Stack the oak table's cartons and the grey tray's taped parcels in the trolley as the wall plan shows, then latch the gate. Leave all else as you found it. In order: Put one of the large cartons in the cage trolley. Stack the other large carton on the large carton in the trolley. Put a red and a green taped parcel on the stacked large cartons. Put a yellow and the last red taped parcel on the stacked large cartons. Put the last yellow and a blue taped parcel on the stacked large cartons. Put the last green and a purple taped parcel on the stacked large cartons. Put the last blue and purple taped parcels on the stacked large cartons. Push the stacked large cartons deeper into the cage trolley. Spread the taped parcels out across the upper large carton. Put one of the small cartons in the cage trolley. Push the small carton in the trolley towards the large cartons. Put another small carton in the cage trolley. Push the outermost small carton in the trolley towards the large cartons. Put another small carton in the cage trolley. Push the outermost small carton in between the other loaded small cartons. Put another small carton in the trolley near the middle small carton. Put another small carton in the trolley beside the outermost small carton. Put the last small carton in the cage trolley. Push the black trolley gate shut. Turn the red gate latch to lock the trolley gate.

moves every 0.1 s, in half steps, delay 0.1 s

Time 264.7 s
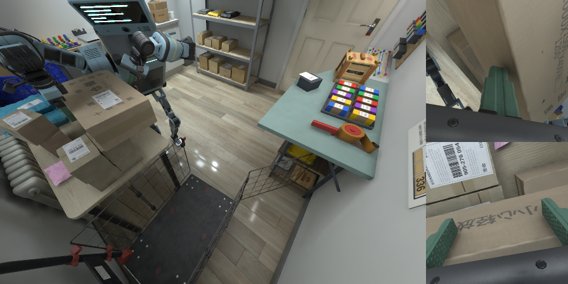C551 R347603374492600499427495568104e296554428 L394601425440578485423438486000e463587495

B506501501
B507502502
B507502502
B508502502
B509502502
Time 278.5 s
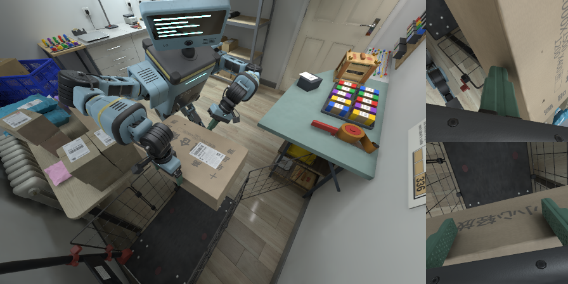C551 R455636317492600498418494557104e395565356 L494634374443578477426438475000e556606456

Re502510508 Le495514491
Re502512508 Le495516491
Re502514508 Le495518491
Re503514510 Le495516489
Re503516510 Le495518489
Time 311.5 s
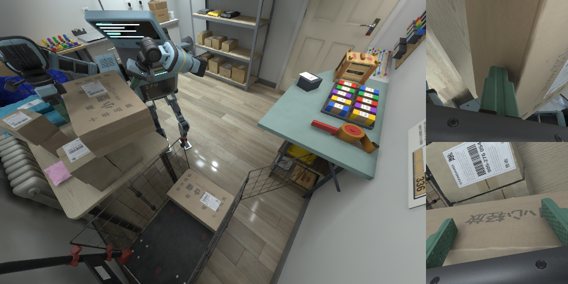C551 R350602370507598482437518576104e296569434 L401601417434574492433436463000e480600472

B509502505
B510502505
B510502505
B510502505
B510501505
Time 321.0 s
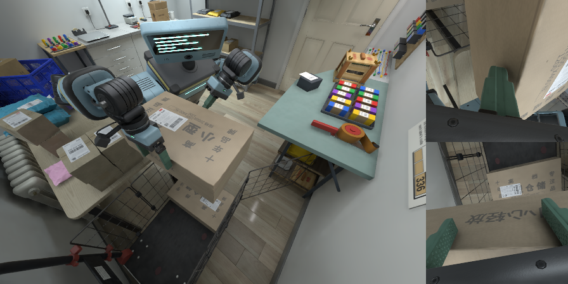C551 R455602313512598484419518555104e385569360 L491601372438574474445436446000e552600447

hold
hold
hold
hold
hold
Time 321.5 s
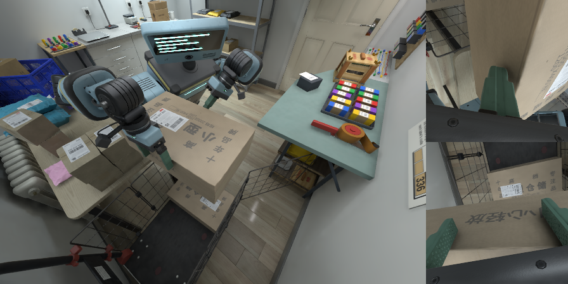C551 R455602313512598484419518555104e386569360 L491601372438574474445436446000e552600446

hold
hold
R515502521 L481500489
R515522521 L483518489489498505500
R515548521 L483542489488498504500
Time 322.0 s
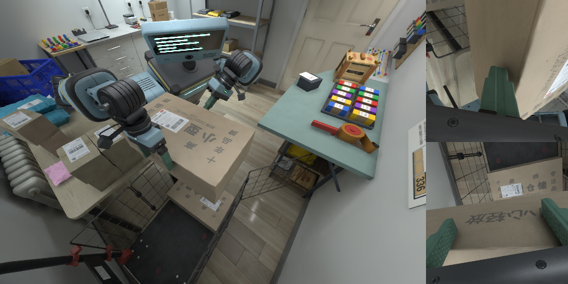C551 R456604313512598484419519555104e386569360 L492603372439575474445436446000e553601446

R515566524497500499500 L483560489487498502500
R515580524 L481576489487496502500
R515586524 L483580489486496503500
R515588524 L483582489486498503500
R515588524 L483582489485496501500
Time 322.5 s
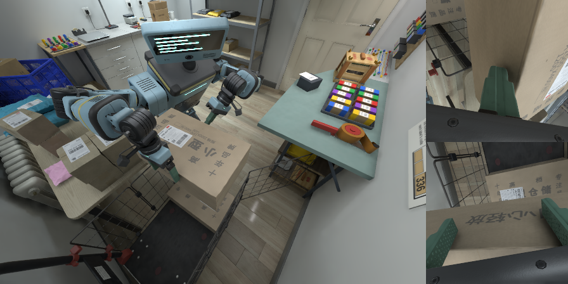C551 R456628313513598483419520555104e381578356 L492626372442576471444437446000e558613449

R515588526 L481582489487496500500
R515590526 L481578489487498500500
R515590524 L480578488485498501500
R515588526 L479578486483498502500
R515588526 L478578484486498503500
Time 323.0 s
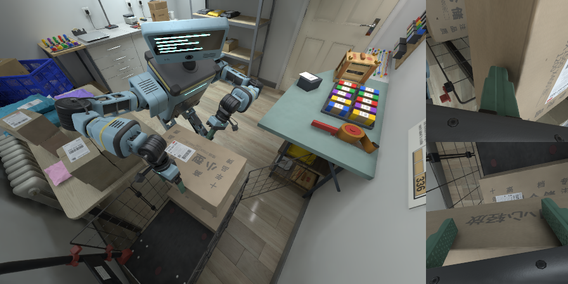C551 R457655313513598483419520555104e380586352 L493653373448579467442439446000e562627453

R515588526e524520481 L478576484486498503500
R514590527e528518481 L476578483483498502500
R514590527 L475576481483498502500
R515588526 L472574481
R515588526 L471574479484500504500
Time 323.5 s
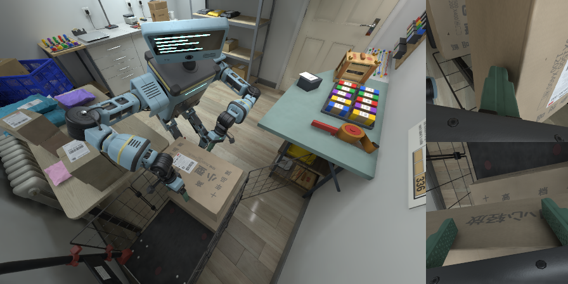C551 R457683314513598482419520555104e384593347 L492680373453581465441441445000e561641457

R515588526 L470574477482500505500
R518588527 L470572477482500505500
R521590528 L468572478481500503500
R522590529 L468570476481500503500e470544499
R522590529 L466570473482500505500e465542498
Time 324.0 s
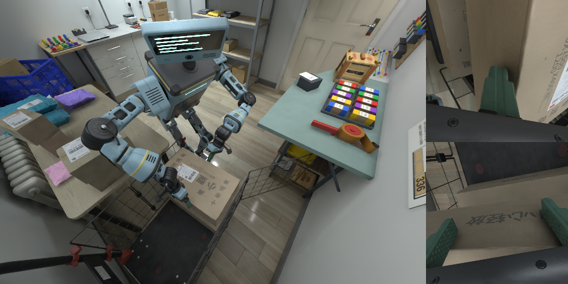C551 R456710314512598482419520555104e396602342 L492708374457582462439442445000e557654459

R522586529 L465566471482500505500
R524580530 L463558472
R527570531 L463546472481502507500
R530558532 L464534469
R532544531 L463520467
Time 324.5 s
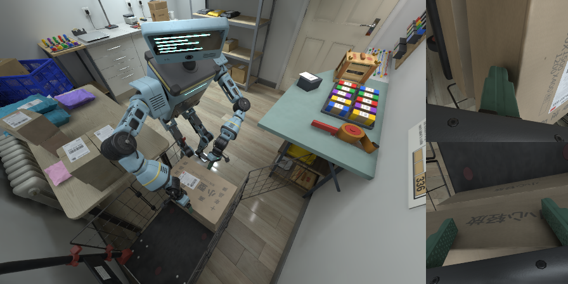C551 R455734314511598482419520555104e408616339 L491733374460582460439443445000e550665461

R531528529504498498500 L463504467
R531516529 L461490468
R531504529
L464468465
hold
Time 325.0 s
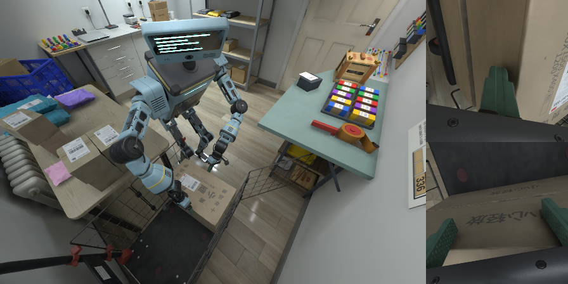C551 R456742314511598482419519555104e413622339 L491740375460582460438443445000e546668461

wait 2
R532496528 L464466465
R532498527 L464470465
R532502527 L464474465
R533502526 L464474465
R534502527 L464474465
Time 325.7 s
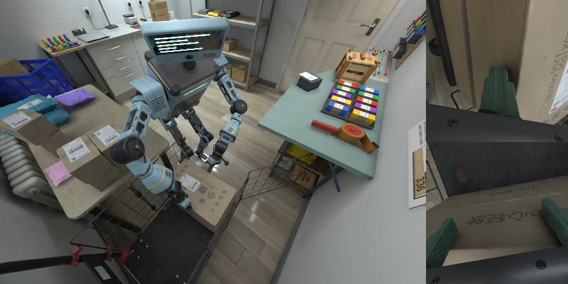C551 R456743314511598482419519555104e413623339 L491741374460582460438443445000e545669461

R532502528 L464476465
R531504529 L464476465
R532504528 L464476465
R532504528 L464478465
R532504531 L462480465
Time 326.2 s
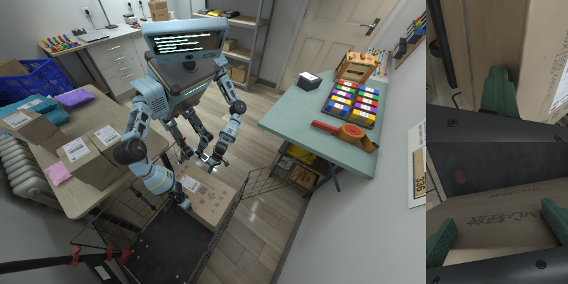C551 R456746313512598482419520555104e415625339 L491744374460582460438443446000e544670461

R500500500500500500500 L500500500500500500510
L499500498500500500505
hold
hold
R503500501
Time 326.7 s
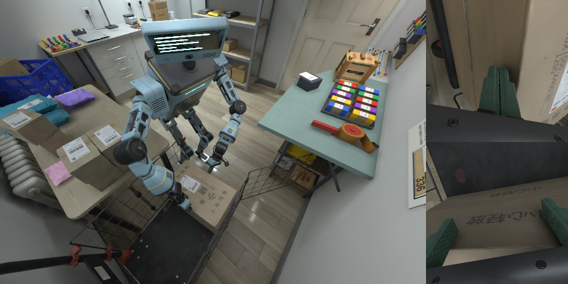C551 R456746313512598482419520555104e415626339 L492744374460583460438444445000e544670461

hold
R502500499 L498500501
R498500496 L499502503
R495500491 L504502507
R491500487 L508502512
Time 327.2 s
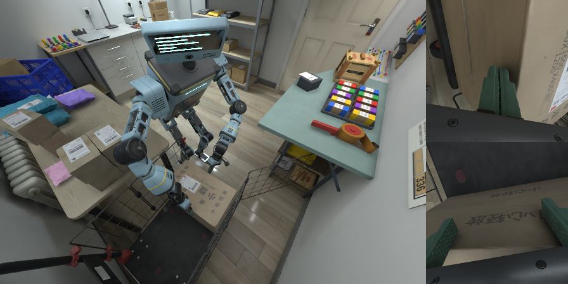C551 R455746313512598482419520555104e414626339 L492744374460582460438443446000e544670461

R493500490 L507500510
hold
hold
R499498498 L500498500
R499488498 L500488500
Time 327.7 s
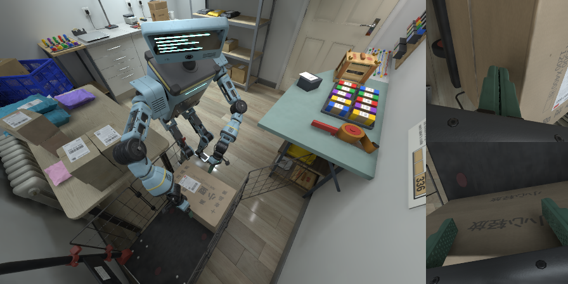C551 R454746311512598482419520555104e414626339 L493744376460582460438443446000e545670463

R499474498 L503474501
R499452498 L503452501
R501432497 L504434503
R499418498 L504418503
R499408498 L504410503
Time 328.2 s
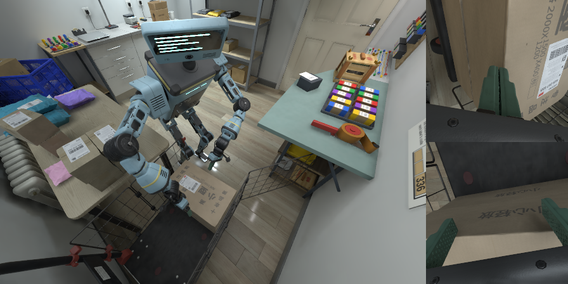C551 R454734311512598482419520555104e409618339 L493732377460582459438443446000e550666463

R502400499 L501402502
R500398500 L500398500
R500396500 L500396500
R502394499 L500398500
R502394499 L500398500
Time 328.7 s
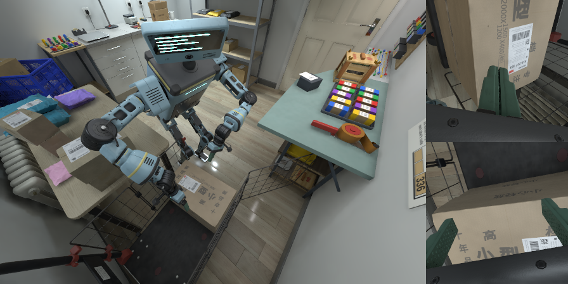C551 R454706311512598482419520555104e395603342 L494704377460582459438443446000e559654462

R502394499 L500396500
R499398503 L506398499501500497500
R497404511501500502496 L516402501500502496509
R495416525504502503500 L530406502499504489500
R492428538507502501493 L547412500501504484510
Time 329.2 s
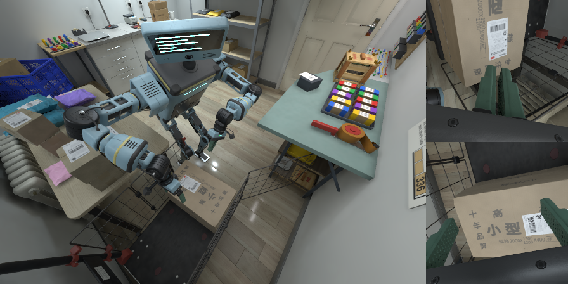C551 R453678313512598483419520555100e382594348 L496676377462583459436445446008e564640459

R488436547507502501500 L558416499502504481500
R486440552508504503495 L565416500501504479508
R490442555508504503500 L566416502500506478500
R490440555508502503495 L569416503502506477507
R487440554508502503500 L568416501502504477500
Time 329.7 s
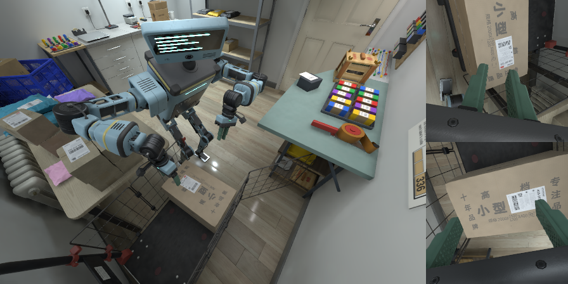C551 R450660327510599489420515558085e373592354 L513652378477589461425458449029e568621460

R487442554510504502495 L565416500500504478508
R488442556510504502500 L566416502500506478500
R488440556508502503495 L568416501502506479508
R487440554508502503500 L568416501502504479500
R487440554510502502494 L566414502500504478507
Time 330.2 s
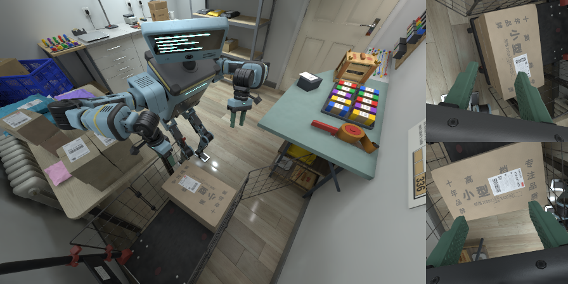C551 R446644342508600496421509561075e367591358 L531628378494593463415476453046e569604463

R487440554510502502500 L568414501500506478500
R488440556508502503496 L568414501502506477507e485440510
R489444553508502503500 L563420499502504477500e481444507
R490448546508502503500 L556426500501504479503e481454503
R492462533508502503500 L543446500499504485500e487470502
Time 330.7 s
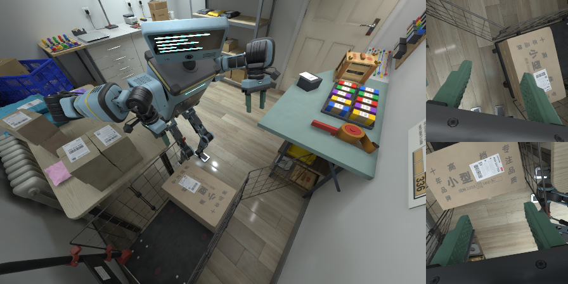C551 R443628357506600504423503563065e364587362 L549605379512592464410494457063e566588465

R496476522 L530464501500502491500e490478503
R498488510 L513484500500500496500
R499496503
R500500500
L502500499
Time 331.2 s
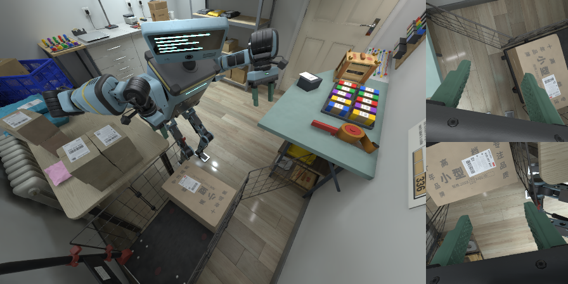C551 R442623361505600506423500564065e364584364 L554598379517592463409500458063e563583465

hold
hold
R500502500 L500502500
Re498492501 Le503496501
Re497488499 L500502500e504492503
Re496486497 Le505488504
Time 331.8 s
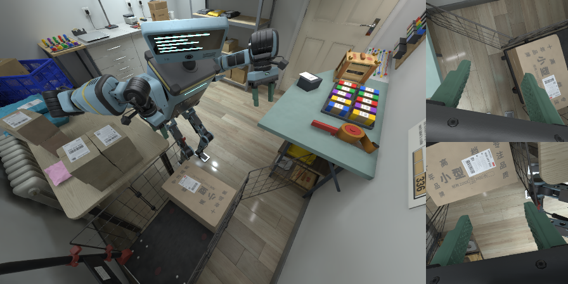C551 R442623361505600507423500564065e364583364 L555599379517592463409500458063e564583466

R500504500e496484497 Le506488504
Re496480497 Le506486504
Re496480497 Le505484506
Re496480497 Le505484506
Re496480497 L500502500e505484506
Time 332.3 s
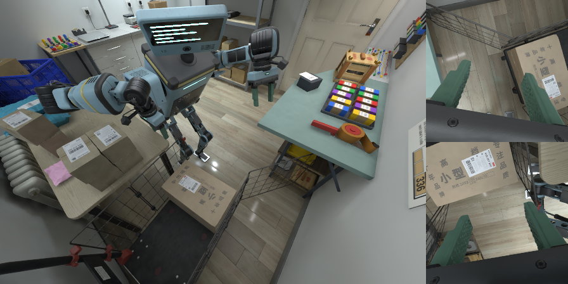C551 R442623361505600506423500564065e363578363 L555599379517591463409500458063e565579467

R500500500e496478497 Le505482504
Re496476497 Le505482504
Re498474496 L498500501e505480504
Re498470496 Le504480507
R500500500e499468498 L500500500e504478507
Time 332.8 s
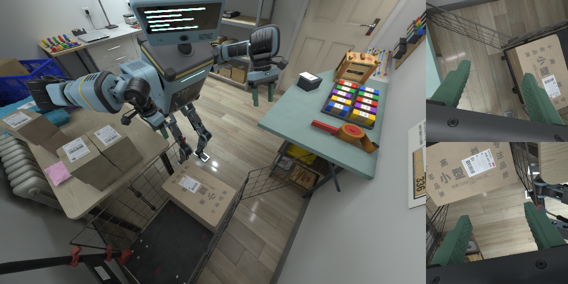C551 R442623361505600506423500564065e362572363 L555599379517591463409500458063e566574469

R498498501e500474500 Le500482504
Re498482501 L500498500e500488504
Le500496500
hold
hold
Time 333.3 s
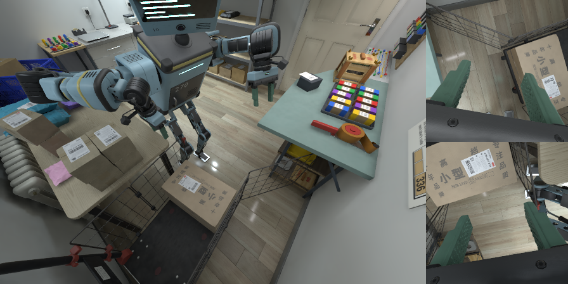C551 R442623361505600507423500564065e362566362 L555599379517592463409500458063e567570470

hold
hold
hold
B501502501
B502505502
B504507503
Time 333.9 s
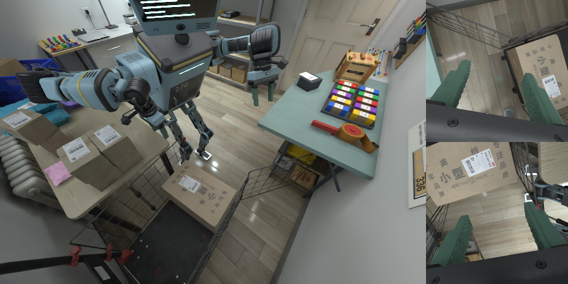C551 R442623361505600507423500564065e362566362 L555598379517592463409500458063e567570470

B505509504
B507512506
B508514507
B509516507
B510519508
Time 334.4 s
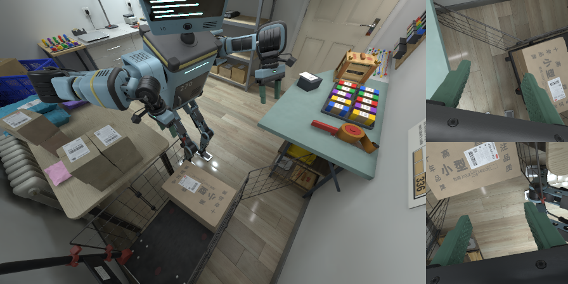C551 R452623363505600507422500562065e371566363 L564598384518592464410500456063e573570474

B511521510
B512523511
B513524511
B514526512
B515529513
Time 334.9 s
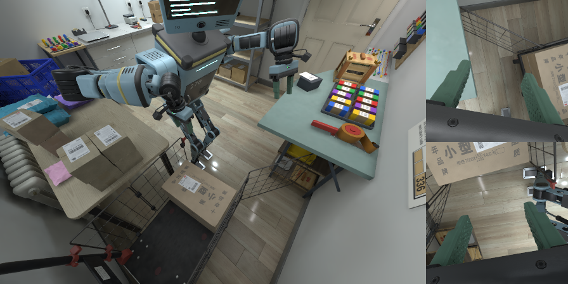C551 R470623368505600507419500559065e388566364 L581598393519592464412500453063e586570483

B516531514
B517532515
B518533516
B518534516
B519535516
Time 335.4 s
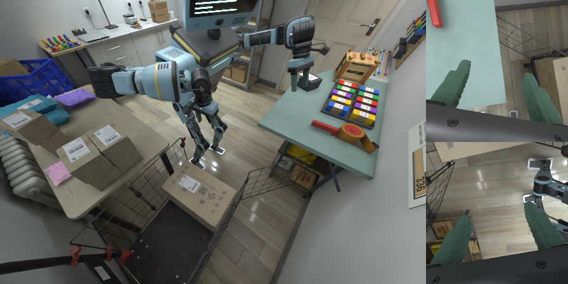C551 R495623376505600507416500554065e413565367 L605598407521592466415500448063e604570497

B519537517
B520537517
B520538518
B520539518
B521540518
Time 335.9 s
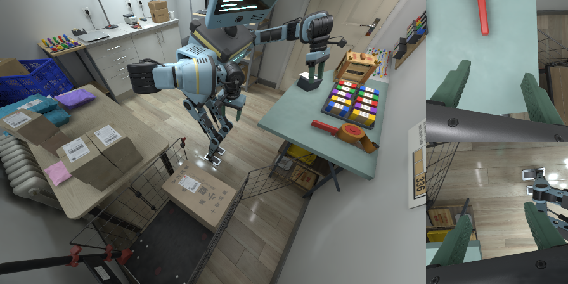C551 R524623387504600507413500548065e442565373 L632598425523592467418500442063e625570515

B521540518
B521540518
B521540519
B521540519
B521539518
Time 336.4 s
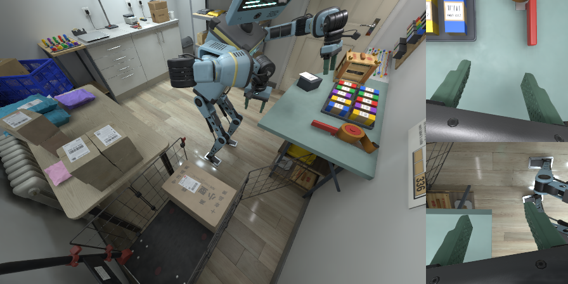C551 R554623401503600508409500542065e474565381 L659598447525592469423500437063e646570535

B521539518
B521539518
B520538517
B519536517
B519536517
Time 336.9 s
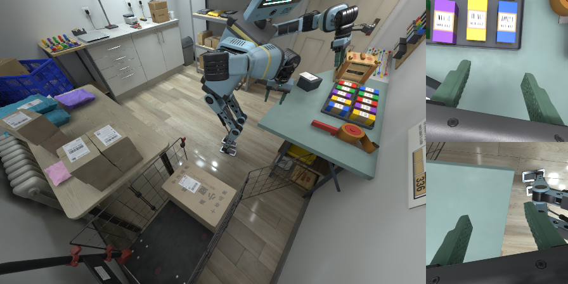C551 R583623416503600508407500536065e504565391 L684598469527592471427500431063e665570557

B518535516
B518534515
B517532515
B516530514
B515528513
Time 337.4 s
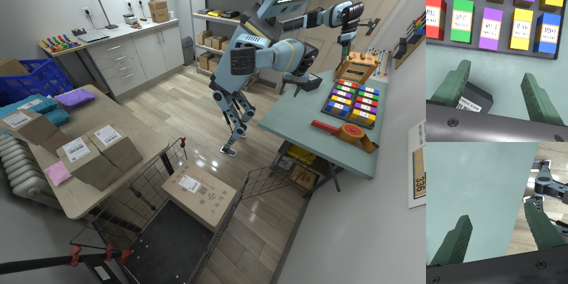C551 R608623433502600508404500530065e534565403 L706598492529592472432500427063e682570580

B515527512
B514525512
B513524511
R500500500 B511521510
B510519509
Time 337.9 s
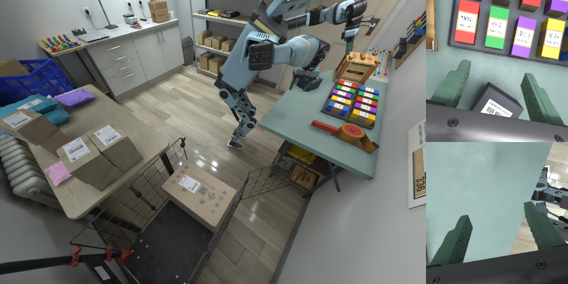C551 R624623444502600508403500526065e549565411 L719599507530592474435500424063e691570593

B509517508
B508515507
B507512505
B505510504
B504507504
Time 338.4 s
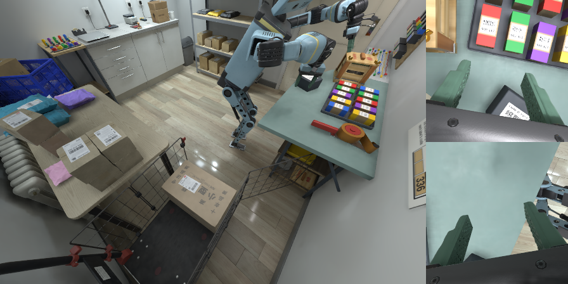C551 R634623451502600508403500523065e561565417 L727598517531592474437500422063e697570603

B503505503
hold
hold
hold
hold
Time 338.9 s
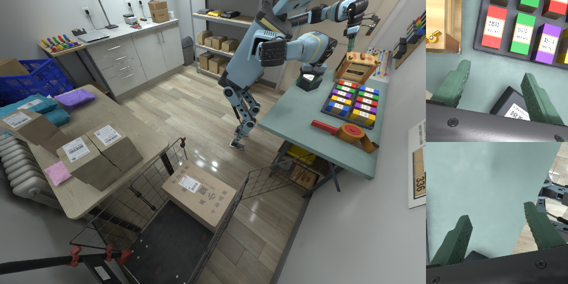C551 R636623453502600508403500523065e564565418 L729598519531592475437500422063e699570606

hold
R503500496
R504500494504502498500
R503500489504502495500
R506498486504502495500e487514497
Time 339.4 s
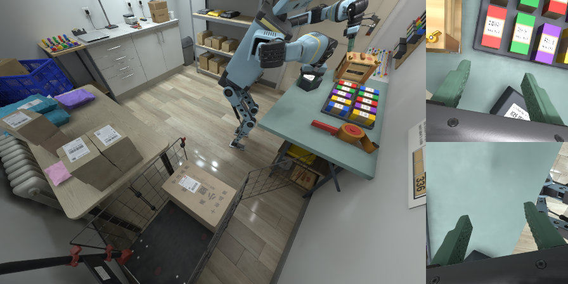C551 R636623451504599510403501523065e563568418 L729598519531592475437500422063e699570606

R508498485506502495500e488512499
R509498482506504495500e489522497
R511500478508504494500e488530495
R513502478509502491500e488536495
R513504478511500490500e488540495
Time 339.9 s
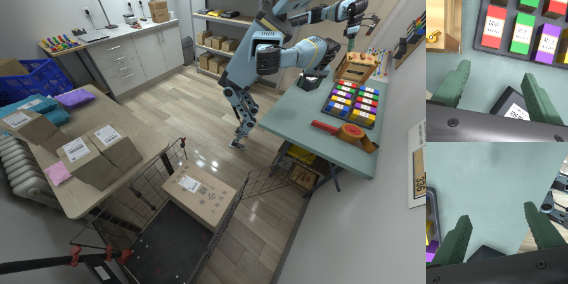C551 R639623447509598516404505526065e560573417 L729599519531592475437500422063e699570606

R515506477512500492500e496548493
R519508477512500492500e501548493
R523512479512498489500e503554492
R528512484512496489500e506558495
R529514487514494488500e518556495
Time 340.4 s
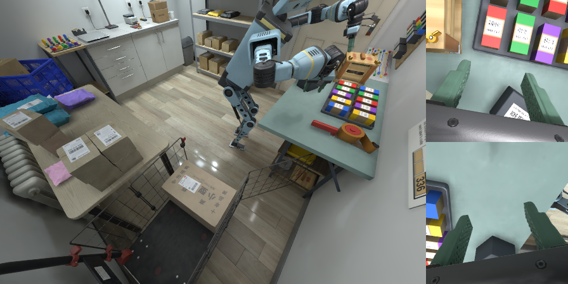C551 R644625441518594528404511525065e559586415 L729598519531592475437500422063e699570606

R534516492515492490500e527554495
R541518497513490491500e536554495
R548512502510486488500e543548496
R549518508511482490500e548546498
R555514515511482490500e556544500
